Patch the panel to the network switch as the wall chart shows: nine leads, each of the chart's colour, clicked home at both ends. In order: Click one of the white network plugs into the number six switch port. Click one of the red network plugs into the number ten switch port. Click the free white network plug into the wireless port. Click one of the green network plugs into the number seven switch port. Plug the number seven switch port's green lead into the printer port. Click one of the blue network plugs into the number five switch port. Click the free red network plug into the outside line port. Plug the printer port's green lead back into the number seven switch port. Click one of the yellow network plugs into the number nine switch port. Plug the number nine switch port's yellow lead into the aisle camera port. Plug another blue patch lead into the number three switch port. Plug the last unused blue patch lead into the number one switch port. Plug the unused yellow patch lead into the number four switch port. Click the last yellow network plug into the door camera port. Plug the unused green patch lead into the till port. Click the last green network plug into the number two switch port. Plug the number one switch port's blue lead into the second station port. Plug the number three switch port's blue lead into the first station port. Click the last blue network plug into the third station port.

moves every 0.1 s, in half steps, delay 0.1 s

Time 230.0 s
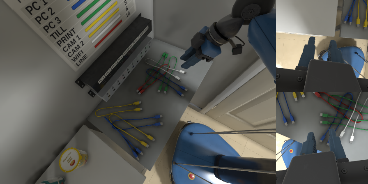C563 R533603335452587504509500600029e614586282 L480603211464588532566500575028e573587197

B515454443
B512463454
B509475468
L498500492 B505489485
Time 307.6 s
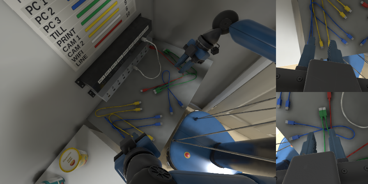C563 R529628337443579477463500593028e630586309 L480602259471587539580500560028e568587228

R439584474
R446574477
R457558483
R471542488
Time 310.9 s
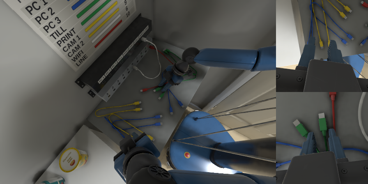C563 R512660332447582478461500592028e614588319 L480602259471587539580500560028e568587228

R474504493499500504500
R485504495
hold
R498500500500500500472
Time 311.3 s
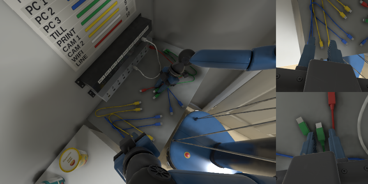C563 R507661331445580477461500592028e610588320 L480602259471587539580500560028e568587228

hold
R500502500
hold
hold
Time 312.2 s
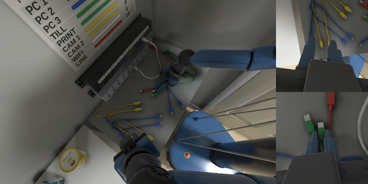C563 R506661331445580477461500592013e610588320 L480602259471587539580500560028e568587228

hold
hold
hold
hold
R496502499
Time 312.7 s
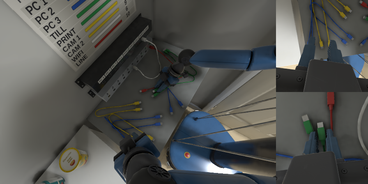C563 R506661331445580477461500592020e610588320 L480602259471587539580500560028e568587228

R489504496
R487504495502500500480
L498500500
hold
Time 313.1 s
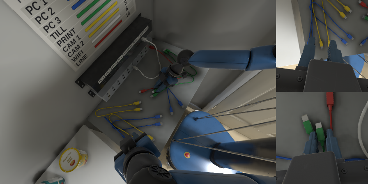C563 R505661331445580477461500592020e609588320 L480602259471587539580500560028e568587228

hold
hold
hold
hold
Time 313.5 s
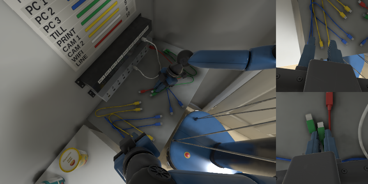C563 R505661331445580477461500592013e609588320 L480602259471587539580500560028e568587228

hold
R504484501
R511464504
R524442509498500500500
R538426514
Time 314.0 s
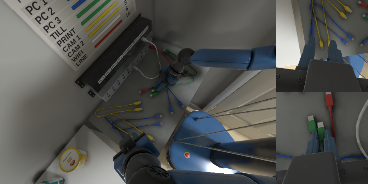C563 R506657331445580477461500592013e611588320 L480602259471587539580500560028e568587228

R554416521
R561410526
R563406525
R561408526500502498500
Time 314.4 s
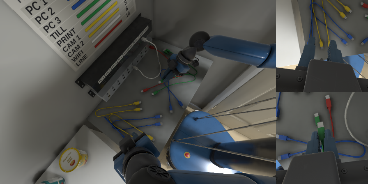C563 R516639336444580477462500592013e621588315 L480602259471587539580500560028e568587228

R548416522502518491500
R530426516502534483500
R510446510504546481500
R493464506507552484500
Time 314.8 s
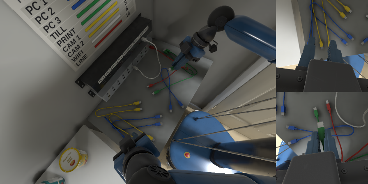C563 R527621340447583485474501597013e627587312 L480602259471587539580500560028e568587228

R480474502509556494500
R474478502511558504500
R470482503511558514500
R464486504509556523500
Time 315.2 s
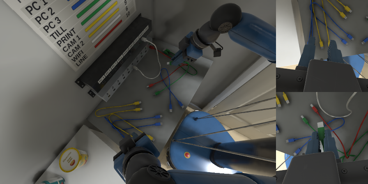C563 R524615341451586512516495599013e626587315 L480602259471587539580500560028e568587228

R455498508507552531500
R444512516506544536500
R437542530504526526500
R432568544503510512500
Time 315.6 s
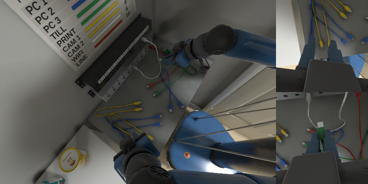C563 R512615344443572539555498584013e623588318 L480602259471587539580500560028e568587228

R433580549
R435580549
R444566543
R453548537
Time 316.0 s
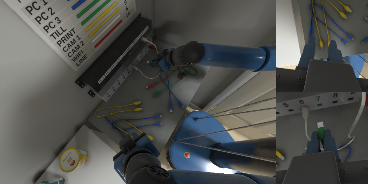C563 R499630353442570541557499582013e612588318 L480602259471587539580500560028e568587228

R463530529
R472518522498500498500
R485508514
hold
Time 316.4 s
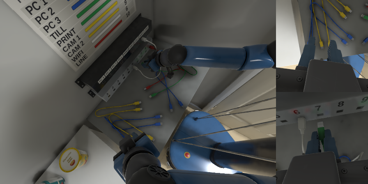C563 R490638359442571540557500582013e602587321 L480602259471587539580500560028e568587228

hold
hold
hold
hold
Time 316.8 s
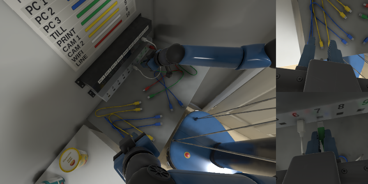C563 R489638360442571540557500582013e601587321 L480602259471587539580500560028e568587228

hold
hold
hold
R495498505500502502500
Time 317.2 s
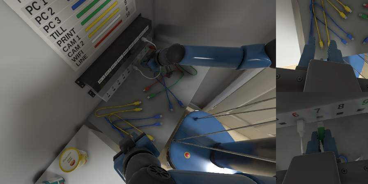C563 R489638360442571540557500582013e601587321 L480602259471587539580500560028e568587228

R490498508
R488498509500502500500
R488500509
R486498509
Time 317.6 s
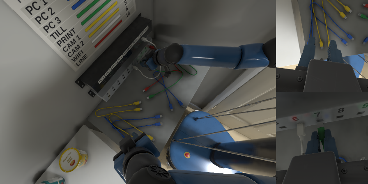C563 R487638361442571541558500582013e599587321 L480602259471587539580500560028e568587228

R486498509
hold
R495498505
hold
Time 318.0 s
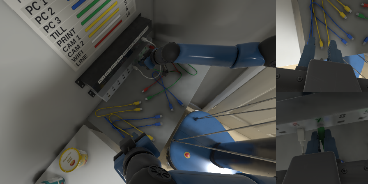C563 R485638363443571541558500581013e596586322 L480602259471587539580500560028e568587228

hold
R492500508
R486500511
R484500512
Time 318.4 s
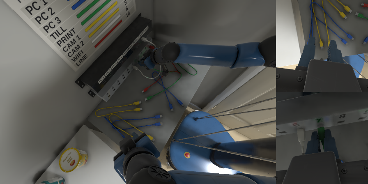C563 R485638363443571541558500582013e596586322 L480602259471587539580500560028e568587228

R482500512
hold
hold
hold
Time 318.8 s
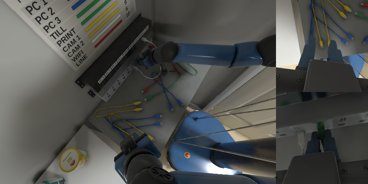C563 R484638364443571541558500581013e594586323 L480602259471587539580500560028e568587228

hold
hold
R495500505
R500500500
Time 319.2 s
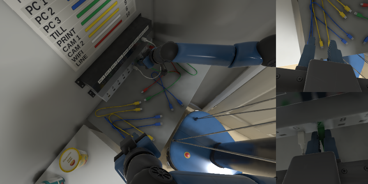C563 R484638364443571541558500581013e594586323 L480602259470587539580500560028e568587228

R504500499
R503498497
R503498497
hold
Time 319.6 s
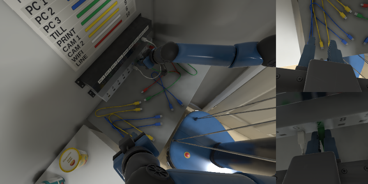C563 R484638364442571541558500581013e596586322 L480603260471588539580500560028e568587228

hold
hold
R503498497500500500515
hold
hold
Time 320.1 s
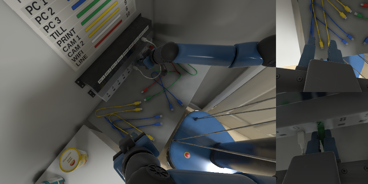C563 R484638364442571541558500581013e596586322 L480602259471587539580500560028e568587228

hold
R502500500
hold
R503494497
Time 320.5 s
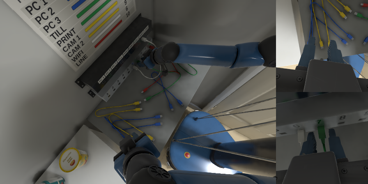C563 R485638363442571541558500581028e596586322 L480602259471587539580500560028e568587228

R512482491
R527468482
R539456473
R548442465
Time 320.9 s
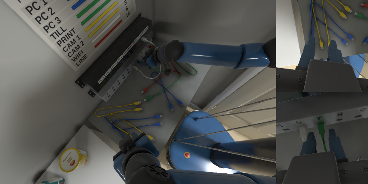C563 R489633360442571541558500581028e600587321 L480603259471587539580500560028e568587228

R557428459
R562422456
R565420453
R558434446499488494500
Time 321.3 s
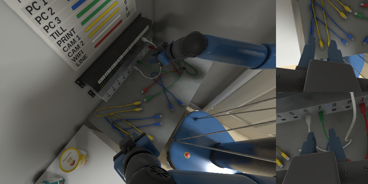C563 R502617351442571541558500582028e612588318 L480602259471587539580500560028e568587228

R545456435499468484500
R526484431498452480500
R508510435498444480500
R499532439498440482500
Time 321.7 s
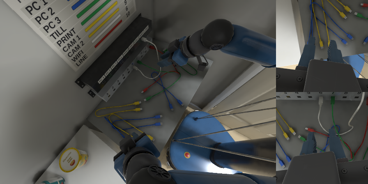C563 R510610337442577525534496594028e620588318 L480602259471587539580500560028e568587228

R495546440497436488500
R497560439495436495500
R496576437494438499500
R490590445495446503500
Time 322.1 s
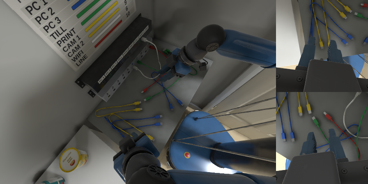C563 R510621324443582495487497599028e621588317 L480602259471587539580500560028e568587228

R479600462493456506500
R468598483493468506500
R458592505495480505500
R457574518499490504500
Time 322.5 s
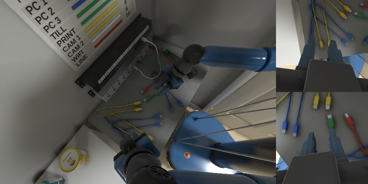C563 R504642317444579474458500591028e617588318 L480602259471587539580500560028e568587228

R464552522
R477532515
R492512508
hold
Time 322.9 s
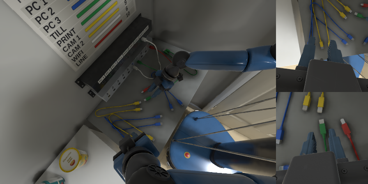C563 R497653320444578472456500590028e606588320 L480602259471587539580500560028e568587228

hold
hold
R493510495498500500500
R486520493
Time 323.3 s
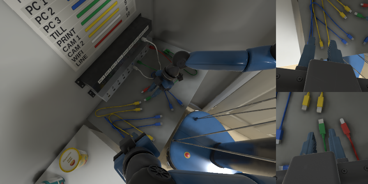C563 R497653321444578473456500590028e606588320 L480602259471587539580500560028e568587228

R482528492
R482534492500500502500
R488532492
R493522495
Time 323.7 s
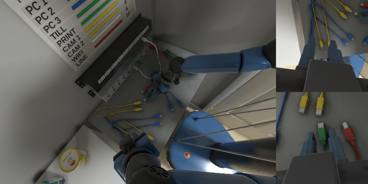C563 R494660319443578472456500590028e601587321 L480602259471587539580500560028e568587228

R498512498
hold
hold
R500500500500500500472
hold
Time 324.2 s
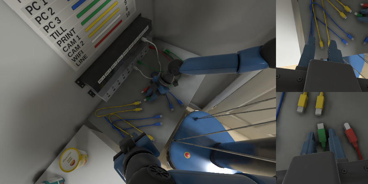C563 R493662318443577472456500590028e599587321 L480602259471587539580500560028e568587228

hold
hold
hold
hold
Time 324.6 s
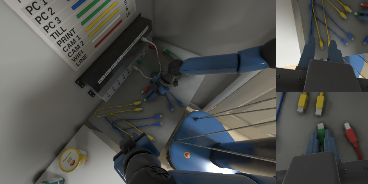C563 R493662318443577472456500590013e599587321 L480602259471587539580500560028e568587228

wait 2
R503484497
R508466492
R523450483
R539440473
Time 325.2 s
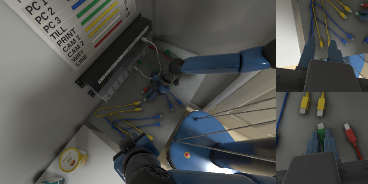C563 R494658318443578472456500590013e602587321 L480602259471587539580500560028e568587228

R553430462
R558422459498502500500
R546416476501512496500
R525412503502526489500
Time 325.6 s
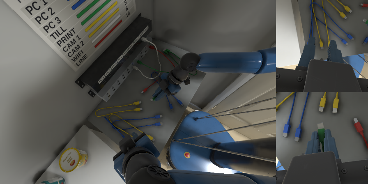C563 R504643311443578473457500590013e617588318 L480602259471587539580500560028e568587228

R495418534504544489500
R472430557504556489500
R460438568505562493500
R458442569506564499500
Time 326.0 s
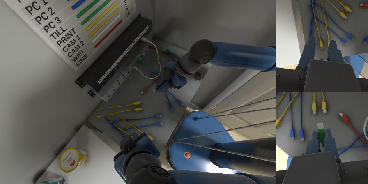C563 R505626317444582492485500599013e617588318 L480602259471587539580500560028e568587228

R458444569505564505500
R458448569504564509500
R454454570503562514500
R448462569501556514500
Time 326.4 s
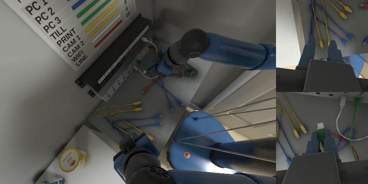C563 R496614332445581522533497594013e605588318 L480602259471587539580500560028e568587228

R445482559500536510500
R445502547
R456510534
R470506521
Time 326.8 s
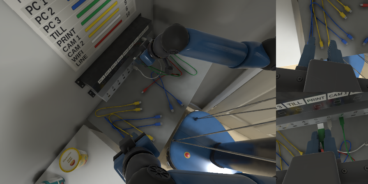C563 R484610345448577537558500582013e592585319 L480602259471587539580500560028e568587228

R484502512
R497500503500500500500
hold
hold
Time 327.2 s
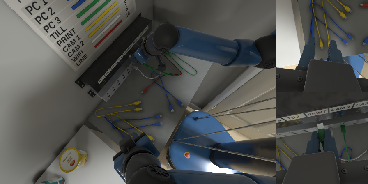C563 R480611348447577537558500582013e588584320 L480602259471587539580500560028e568587228

hold
hold
R493500504
R488500509
R486500509500500498500
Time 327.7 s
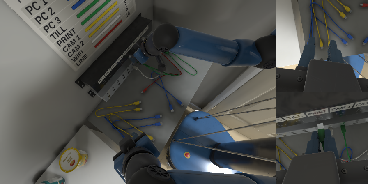C563 R479611348447577537558500582013e587584320 L480602259471587539580500560028e568587228

R488500509
R488500509
R486498509
hold
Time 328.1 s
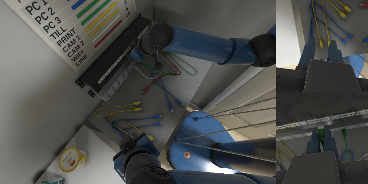C563 R476611350448577537558500582013e584583321 L480602259471587539580500560028e568587228

R493498506
hold
hold
R489500506
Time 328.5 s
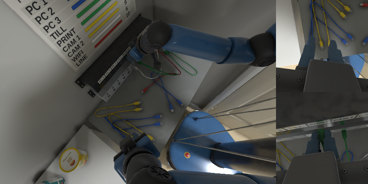C563 R476611350449578536558500582013e583582321 L480602259471587539580500560028e568587228

R484500510
R482502512
R480502513
hold
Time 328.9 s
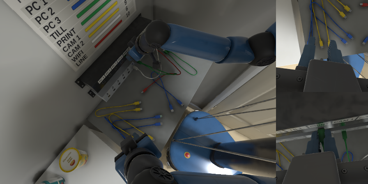C563 R475611351449578536558500582013e582582322 L481602259470587539580500560028e568587228

hold
hold
R493500504
R498500500
R502500498
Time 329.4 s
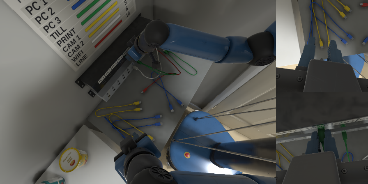C563 R474611351449578536558500582013e581582322 L480602259470587539580500560028e568587228

R502500498
R502500498500500502500
hold
hold
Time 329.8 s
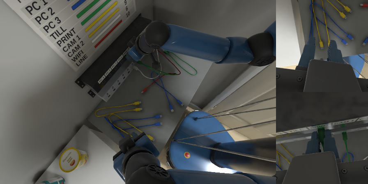C563 R474611351448577537558500582013e583582321 L480602259471587539580500560028e568587228

hold
R502500498500500500515
hold
hold
hold
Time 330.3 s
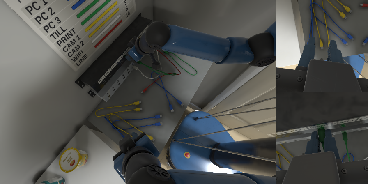C563 R474611351448577537558500582021e583582321 L480602259471587539580500560028e568587228

R502498500
R509488494
R518474488
R530464479499496496500
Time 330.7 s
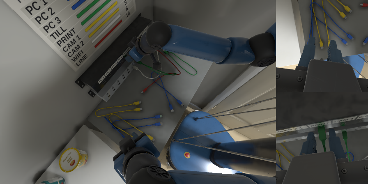C563 R476609350448577537558500582028e584583321 L480602259471587539580500560028e568587228

R542462468500490492500
R552484458502472479500
R561514450501456467500
R561528450501446465500
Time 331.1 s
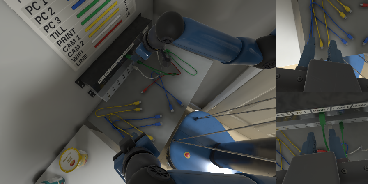C563 R484604343450581532549496587028e588584320 L480602259471587539580500560028e568587228

R559534450499442467500
R559534450496440470500
R559536450494440471500
R559536450492438475500
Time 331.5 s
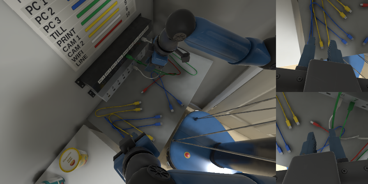C563 R497611333462592512506489599028e594586320 L480602259471587539580500560028e568587228

R558536448489438478500
R557536451486438483500
R557536453484438485500
R557534453483438487500
